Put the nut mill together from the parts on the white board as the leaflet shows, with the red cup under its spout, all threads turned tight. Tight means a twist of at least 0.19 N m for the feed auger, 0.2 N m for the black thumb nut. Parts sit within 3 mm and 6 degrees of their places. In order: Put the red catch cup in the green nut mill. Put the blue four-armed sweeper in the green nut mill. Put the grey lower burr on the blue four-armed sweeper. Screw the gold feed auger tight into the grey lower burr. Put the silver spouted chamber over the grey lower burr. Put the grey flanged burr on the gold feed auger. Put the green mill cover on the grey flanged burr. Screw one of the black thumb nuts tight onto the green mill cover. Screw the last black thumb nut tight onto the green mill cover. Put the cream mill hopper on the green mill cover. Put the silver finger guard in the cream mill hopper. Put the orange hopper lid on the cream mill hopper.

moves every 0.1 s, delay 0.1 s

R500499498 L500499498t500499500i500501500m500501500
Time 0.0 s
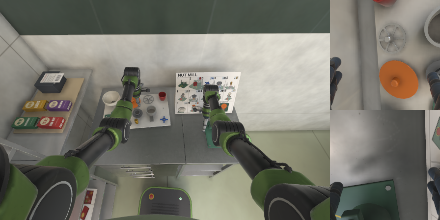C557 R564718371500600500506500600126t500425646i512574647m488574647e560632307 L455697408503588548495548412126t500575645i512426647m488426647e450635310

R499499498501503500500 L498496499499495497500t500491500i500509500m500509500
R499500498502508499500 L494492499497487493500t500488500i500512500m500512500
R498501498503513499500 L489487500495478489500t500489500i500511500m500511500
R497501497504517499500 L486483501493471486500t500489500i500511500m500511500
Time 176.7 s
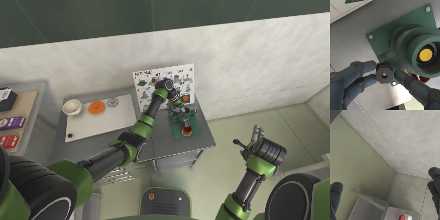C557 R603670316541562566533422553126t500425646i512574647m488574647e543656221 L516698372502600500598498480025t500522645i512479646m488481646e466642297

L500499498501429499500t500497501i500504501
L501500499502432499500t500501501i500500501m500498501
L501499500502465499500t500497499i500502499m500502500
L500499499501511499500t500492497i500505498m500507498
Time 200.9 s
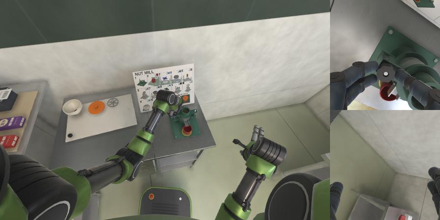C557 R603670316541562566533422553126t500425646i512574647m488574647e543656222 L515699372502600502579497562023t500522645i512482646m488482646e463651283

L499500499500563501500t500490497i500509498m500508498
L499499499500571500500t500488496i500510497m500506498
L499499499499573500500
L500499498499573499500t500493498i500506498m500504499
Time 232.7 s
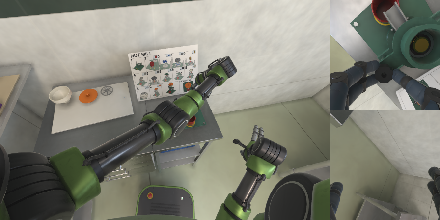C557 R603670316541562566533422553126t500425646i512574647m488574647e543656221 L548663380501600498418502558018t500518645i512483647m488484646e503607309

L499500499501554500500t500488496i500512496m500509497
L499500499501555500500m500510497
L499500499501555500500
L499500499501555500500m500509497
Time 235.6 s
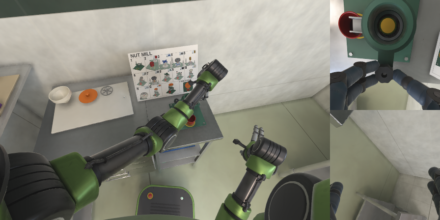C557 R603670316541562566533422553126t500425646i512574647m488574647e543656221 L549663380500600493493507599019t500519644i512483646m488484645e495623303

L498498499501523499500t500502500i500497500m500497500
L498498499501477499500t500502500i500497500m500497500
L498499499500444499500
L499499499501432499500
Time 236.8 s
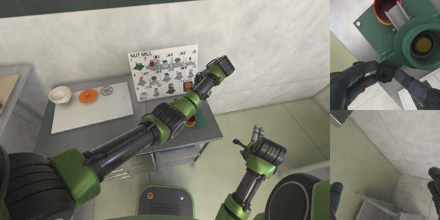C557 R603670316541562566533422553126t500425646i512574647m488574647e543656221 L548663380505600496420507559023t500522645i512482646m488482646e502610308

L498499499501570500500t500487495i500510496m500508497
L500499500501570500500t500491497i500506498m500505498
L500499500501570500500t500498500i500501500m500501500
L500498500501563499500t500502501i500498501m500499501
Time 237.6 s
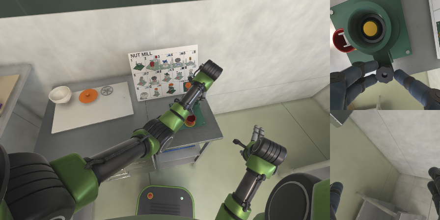C557 R603670316541562566533422553126t500425646i512574647m488574647e543656221 L549663380499600493509507599024t500522644i512481646m488482646e492627302

L498499500501430500500i500497500m500497500
L498499499501429501500t500498501i500502501m500501501
L498499499501429501500t500499500i500501500m500500501
L498498499500437501500t500495498i500505499m500504499
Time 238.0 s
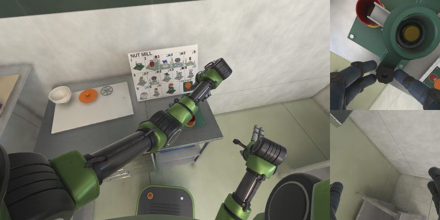C557 R603670316541562566533422553126t500425646i512574647m488574647e543656221 L548663380505600495430507571025t500522646i512480647m488480646e499617305

L497498499500478501500t500489496i500508497m500508497
L498498499500524500500t500486494i500511496m500511496
L499499499500557500500
L499498499501568500500t500489496i500509497m500507498
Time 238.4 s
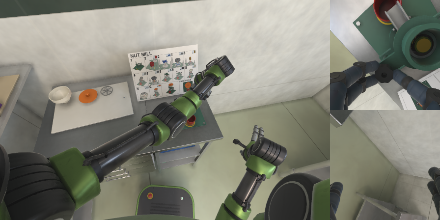C557 R603670316541562566533422553126t500425646i512574647m488574647e543656221 L548663380506600496420507559018t500519644i512483646m488484645e501610308

L499498499501571500500t500488496i500510497m500508498
L500498499501571500500t500491498i500507498m500506499
L499498499501571500500t500497499i500502499m500502499
L499498499502563499500t500501500i500499500m500499500
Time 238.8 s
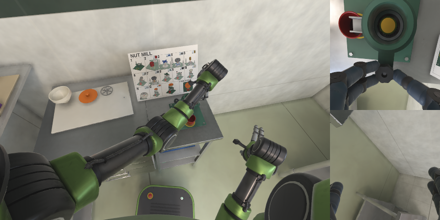C557 R603670316541562566533422553126t500425646i512574647m488574647e543656221 L549663380500600493492507599018t500519644i512483646m488485646e495623303

L498498499502523499500t500502500i500497500m500497500
L498498500501477499500
L498499500500445499500
L499499500500433499500t500500499
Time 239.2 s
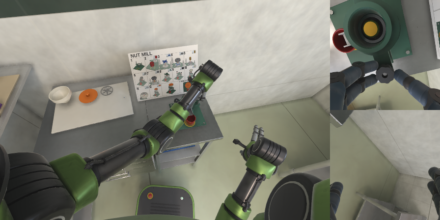C557 R603670316541562566533422553126t500425646i512574647m488574647e543656221 L549663380499600494509507599023t500522645i512481646m488482646e492627302

L499499499501430500500
L498498499501429501500t500502501i500502501m500500501
L498498499500429501500t500498500i500501500m500501500
L498498499500434501500t500492498i500506498m500506498
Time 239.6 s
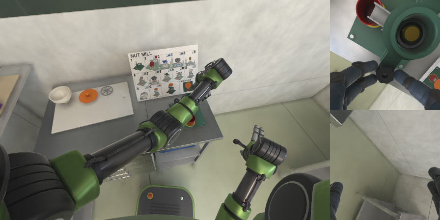C557 R603670316541562566533422553126t500425646i512574647m488574647e543656221 L548663380505600495430507571025t500523645i512481646m488481646e499617305

L497498499501454501500t500485495i500510496m500510496
L497498498i500509497m500509497
L498498498500493500500i500509497
Lm500509497
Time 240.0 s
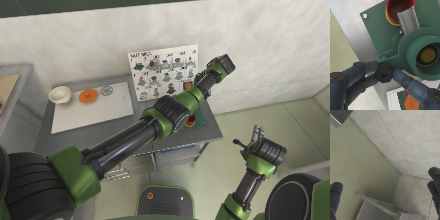C557 R603670316541562566533422553126t500425646i512574647m488574647e543656221 L548663380506600499404506528019t500519644i512483645m488484645e503603311

hold
hold
L499498498500524500500
L500498499500549499500
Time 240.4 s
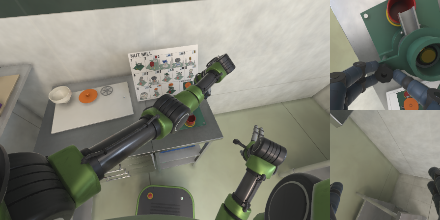C557 R603670316541562566533422553126t500425646i512574647m488574647e543656221 L548663380506600498404506528019t500519644i512483645m488484645e504602311

L499498498501566500500
L499498498501570500500
L499498498501571500500
L499498499501571500500t500491497i500507498m500506498
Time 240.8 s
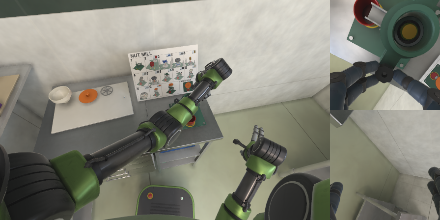C557 R603670316541562566533422553126t500425646i512574647m488574647e543656221 L549663380503600494451507587019t500519644i512483645m488485645e499618305

L499498499501571500500t500497499i500502499m500502499
L499498499502563499500t500501500i500499500m500499500
L498498499501523499500t500502500i500498500m500498500
L497498500501477499500
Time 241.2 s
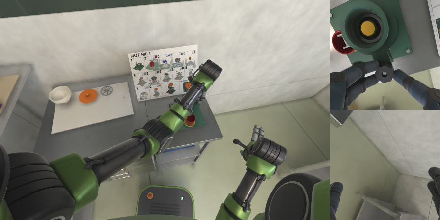C557 R603670316541562566533422553126t500425646i512574647m488574647e543656221 L549663380498600494529507596022t500521644i512482646m488484645e492627302

L498499500500444499500
L499499499501433500500
L499499499501430500500
L498499499501430501500t500499501i500501501m500500501
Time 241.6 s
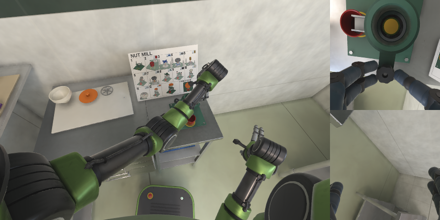C557 R603670316541562566533422553126t500425646i512574647m488574647e543656221 L549663380503600494467507594024t500522644i512481646m488482645e495623303

L498499499500429501500t500501501i500499501m500498501
L497498499500438501500t500496499i500503499m500502500
L497497499501478501500t500490497i500507498m500507498
L498498499501524500500t500486495i500511497m500511497
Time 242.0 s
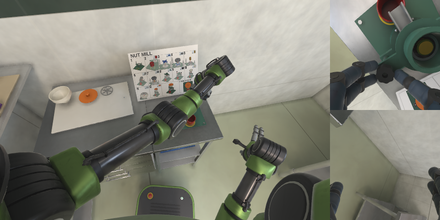C557 R603670316542562566533422553126t500425646i512574647m488574647e543656221 L548663380506600497409506541022t500521644i512482646m488482646e502608309

L499499499500556500500i500511497
L499499499500568500500t500490497m500507498
L499499499501570500500t500489496
L500499499501571500500t500491497i500508497m500505498
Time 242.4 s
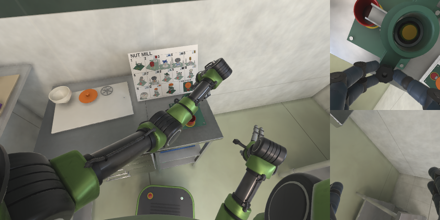C557 R603670316541562566533422553126t500425646i512574647m488574647e543656221 L549663380503600494451507587018t500519644i512483646m488485645e499618305

L500499499501571500500t500497499i500502499m500502499
L499498500501563499500t500501500i500499500m500499500
L499498500501523499500t500502500i500498500m500498500
L498499500501477499500t500502500i500498500m500498500
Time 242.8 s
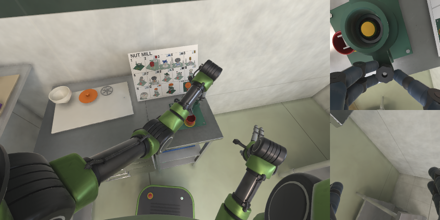C557 R603670316541562566533422553126t500425646i512574647m488574647e543656221 L549663380497600494529507596021t500520644i512482646m488484645e492627302

L498499499500444499500m500498500
L498499499500432499500
L499499499501430500500
L498499500501430501500t500503501i500502500m500500501
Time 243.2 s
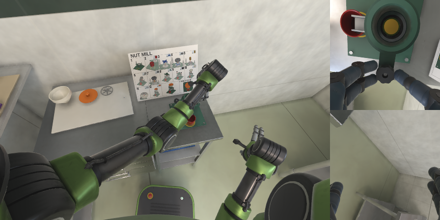C557 R603670316541562566533422553126t500425646i512574647m488574647e543656221 L548663380503600493467507594024t500522644i512480646m488482646e495623303

L498498499501430501500t500497500i500503499m500502500
L498498499501438501500t500491498i500507498m500506498
L498498499500478501500t500486496i500510497m500510497
L498498500500524500500t500488496
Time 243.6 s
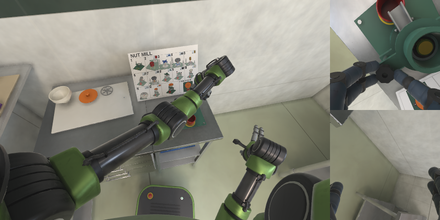C557 R603670316541562566533422553126t500425646i512574647m488574647e543656221 L548663380506600498409506542019t500520644i512483645m488484645e502609309

L499498499500556500500t500489496i500510497m500509497
L499498499501568500500t500488496
L499498499501570500500i500510497m500509497
L499498499501570500500t500491497i500507498m500507498
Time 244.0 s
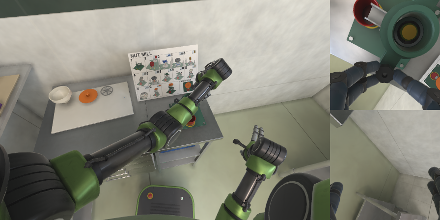C557 R603670316541562566533422553126t500425646i512574647m488574647e543656221 L549663380503600494452507587018t500519644i512484645m488485645e499618305

L500498499501570500500t500497499i500502499m500502499
L500498499501563499500t500501500i500499500m500499500
L499498500501523499500t500502500i500498500m500497500
L498499500501477499500t500502500i500498500
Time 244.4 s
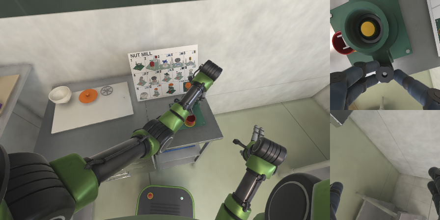C557 R603670316541562566533422553126t500425646i512574647m488574647e543656221 L549663380497600494529506596020t500521644i512483646m488484646e492627302

L498499499500444499500
L498499499500432499500
L499499499500429500500t500499500
L498499499501429500500t500502501i500499501m500498501
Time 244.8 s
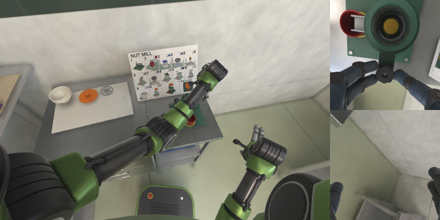C557 R603670316541562566533422553126t500425646i512574647m488574647e543656221 L548663380503600493467507594024t500522644i512481646m488482646e495623303

L498498499501430501500t500497500i500503500m500502500
L497498499501438501500t500491497i500508498m500507498
L498498499500478501500t500486495i500511496m500511496
L499498499500524500500m500510497
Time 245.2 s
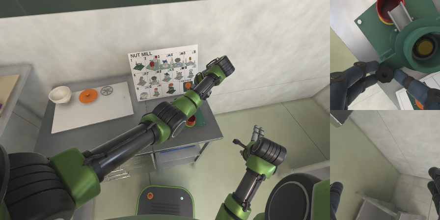C557 R603670316542562566533422553126t500425646i512574647m488574647e543656221 L548663380506600498409506541020t500520644i512484646m488483646e502609309

L499498499500556500500t500488496i500510497m500511497
L499498499501568500500m500509497
L499498499501570500500
L499498499501571500500t500491497i500507498m500507498
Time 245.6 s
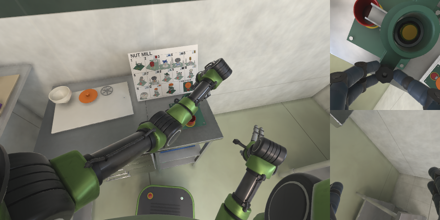C557 R603670316541562566533422553126t500425646i512574647m488574647e543656221 L549663380503600494451507587019t500520644i512484646m488484646e499618305

L500498499501571500500t500497499i500502499m500502499
L500498500501563499500t500501500i500499500m500499500
L499498500501522499500t500502500i500497500m500498500
L498499500501476499500m500498500
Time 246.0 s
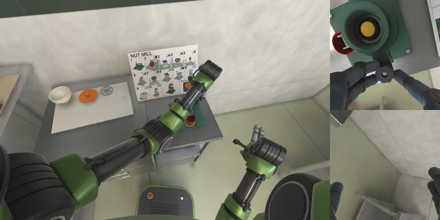C557 R603670316541562566533422553126t500425646i512574647m488574647e543656221 L549663380497600494529507596022t500521644i512483646m488483646e492627302

L498499499500444499500
L499499499500433499500
L499499499501430500500t500499500i500498500m500498500
L498499500501430501500t500498501i500501500m500501500
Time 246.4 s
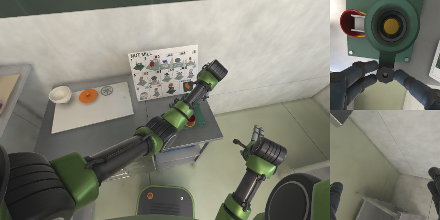C557 R603670316541562566533422553126t500425646i512574647m488574647e543656221 L549663380503600493467507594024t500523644i512481646m488481646e495623303

L498499499500430501500t500500501i500501500m500501500
L498498499500434501500t500496499i500505499m500505499
L497497498500454501500t500490496i500509497m500509497
L497497498501477501500t500487495i500511497m500510497
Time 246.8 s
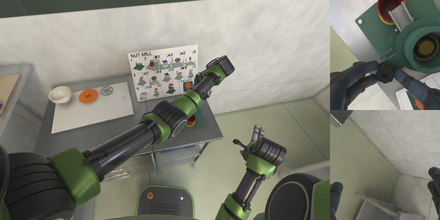C557 R603670316542562566533422553126t500425646i512574647m488574647e543656221 L548664380506600498408507538022t500521645i512483646m488483646e502608309

hold
Li500511496m500509497
Lt500488496
L498498498500504500500i500512496
L499498499499524500500
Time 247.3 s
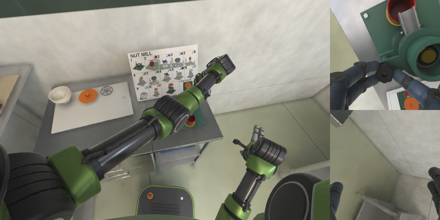C557 R603670316541562566533422553126t500425646i512574647m488574647e543656221 L548664380506600499404506527019t500520644i512483646m488485645e503603311

L499498499500547500500
L499498499500564500500
L499498499501569500500
L499498499501570500500
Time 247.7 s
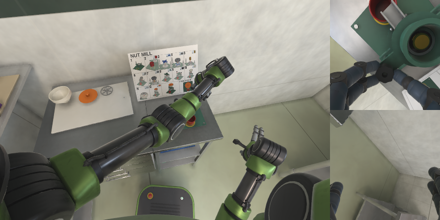C557 R603670316541562566533422553126t500425646i512574647m488574647e543656221 L548664380505600495426507567018t500520644i512484646m488485645e500614307

L499498499501571500500t500492497i500508497m500505498
L499498499501571499500t500497499i500503499m500502499
L499498500501563499500t500501500i500499500m500499500
L498498500501522499500t500502500i500498500m500498500
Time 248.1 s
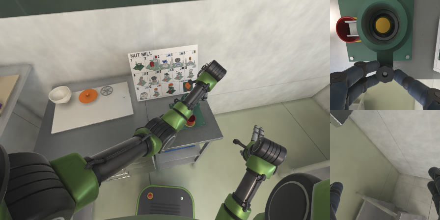C557 R603670316541562566533422553126t500425646i512574647m488574647e543656221 L549664379499600493504507600019t500520644i512484646m488485645e493626302

L498498500501476499500t500502500i500498500m500497500
L498499500500444499500
L499499500500433499500
L499499499501430500500t500499500i500499500
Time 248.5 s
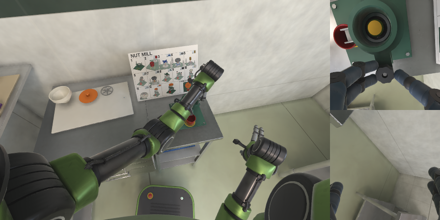C557 R603670316541562566533422553126t500425646i512574647m488574647e543656221 L549663380500600493498507600024t500523644i512481646m488482646e493626302

L498499499501429501500t500498501i500501500m500501501
L498499499500429501500t500497501
L497498499500438501500t500501501i500501500m500498501
L497498499500478501500t500497498i500504499m500502499
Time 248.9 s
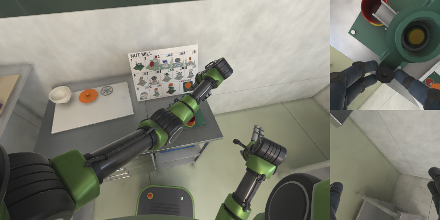C557 R603670316541562566533422553126t500425646i512574647m488574647e543656221 L549664380506600496423507563023t500522645i512481646m488482646e501613307

L498498499501524500500t500492497i500507498m500506498
L499499499500556500500t500488495i500511496m500509497
L499498499501568500500t500494498i500506498m500504499
L499499499501571500500t500492498i500508498m500505499
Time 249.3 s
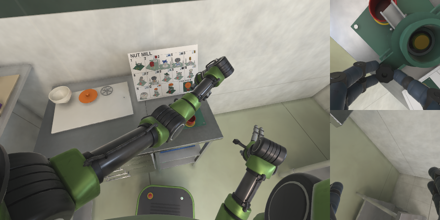C557 R603670316541562566533422553126t500425646i512574647m488574647e543656221 L548664380505600495426507567019t500519644i512483646m488485645e500614307

L500499499501571500500t500493498i500506498m500504499
L500498499501571500500t500498499i500502499m500502499
L500498500501562499500t500501500i500499500m500499500
L499498500501522499500t500502500i500497500m500497500
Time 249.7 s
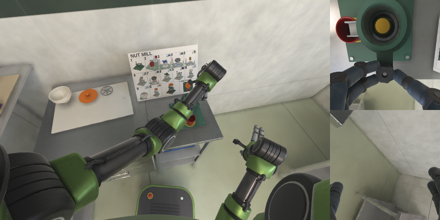C557 R603670316541562566533422553126t500425646i512574647m488574647e543656221 L549664380499600493504507600019t500520644i512484646m488485645e493626302

L498499500501476499500t500502500
L498499499500444499500
L499499499500433499500
L499499499501430500500
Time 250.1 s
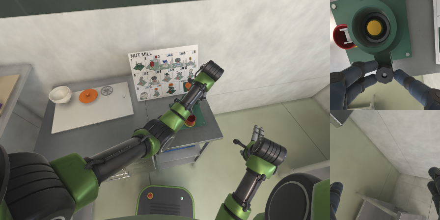C557 R603670316541562566533422553126t500425646i512574647m488574647e543656221 L549664380500600493498507600024t500522644i512481646m488482646e493626302

L498499499501430500500t500502501i500499500m500498501
L498498499501430501500t500497500i500503500m500502500
L497498499500437501500t500491497i500508498m500506498
L498498499500478501500t500497501i500501501m500501501
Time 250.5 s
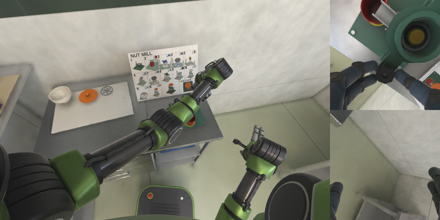C557 R603670316541562566533422553126t500425646i512574647m488574647e543656221 L549664380506600496423507563025t500523645i512481646m488481646e500614307

L498498499500524500500t500498500i500501500m500501500
L499499499500557500500t500494498i500505498m500506498
L499499499501568500500t500488495i500509496m500510496
L499499499501570500500t500489496m500509497
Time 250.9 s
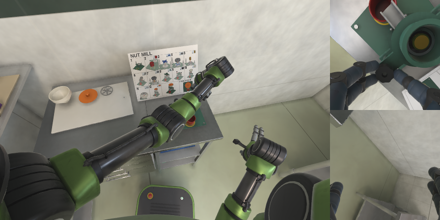C557 R603670316541562566533422553126t500425646i512574647m488574647e543656221 L548664380505600495426507567021t500521645i512483646m488483646e500614307

L500499499501571500500t500491497i500507498m500507498
L500498499501571500500t500497500i500502500m500502500
L500498499501563499500t500501500i500498500m500499500
L499498500501523499500t500503500i500497500m500497500
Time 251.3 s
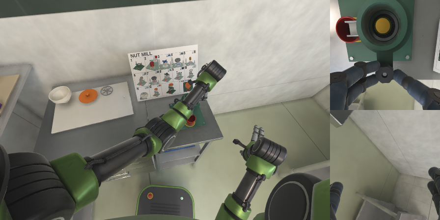C557 R603670316541562566533422553126t500425646i512574647m488574647e543656221 L549664380499600493503507600019t500520644i512484646m488484646e493626302

L498499500501477499500i500497500m500497500
L498499500501445499500
L499499499501433499500
L499499499501430500500i500497500m500498500
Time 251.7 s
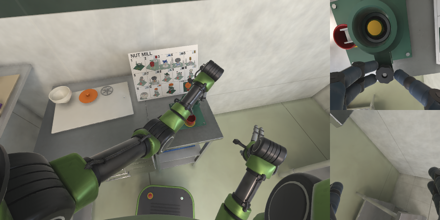C557 R603670316541562566533422553126t500425646i512574647m488574647e543656221 L549664380500600493498507600025t500523644i512481646m488481646e493626302

L498499499500429500500t500498501i500501501m500502501
L498498499500430501500t500497501i500502501
L497498499500438501500
L498498499501478501500t500499500i500500499m500501500
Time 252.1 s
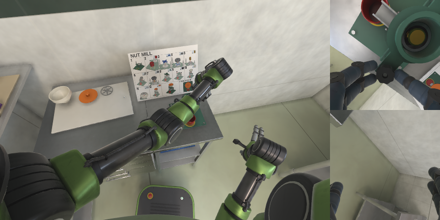C557 R603670316541562566533422553126t500425646i512574647m488574647e543656221 L549664380506600496423507563024t500522645i512481647m488481647e500613307

L498498499501524500500t500495498i500503498m500503498
L499499499500556500500t500494497i500504498m500504498
L499498499500568500500t500492497i500505499m500505498
L499498500501570500500t500489496i500508498m500507498
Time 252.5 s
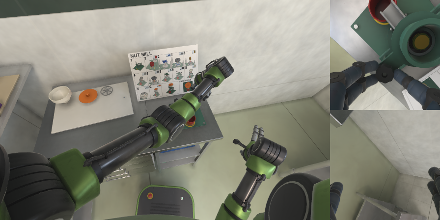C557 R603670316541562566533422553126t500425646i512574647m488574647e543656221 L548664380505600495426507567020t500520645i512482646m488484646e500614307

L500498500501571500500t500492497i500506498m500505498
L500498499501571500500t500497499i500501499m500501499
L500498499501563499500t500501500i500498500m500498500
L499498500502522498500t500503500i500497500m500497500
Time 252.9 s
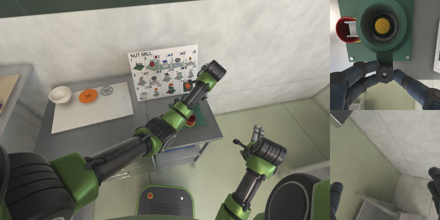C557 R603670316541562566533422553126t500425646i512574647m488574647e543656221 L549664380499600493504507600019t500520644i512483646m488485645e493625302

L498498499501476499500i500497500m500497500
L498499499500444499500
L499499499500432500500
L499499500501430500500
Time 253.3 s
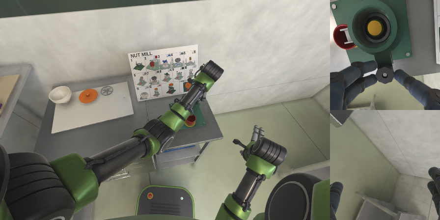C557 R603670316541562566533422553126t500425646i512574647m488574647e543656221 L549664380500600493499507600025t500523645i512480646m488481645e493626302

L498499500501430501500t500498501i500502501m500501501
L498499499501430500500t500497501i500503501
L498498498501434501500
L497498498500454501500t500499500i500500499m500499500
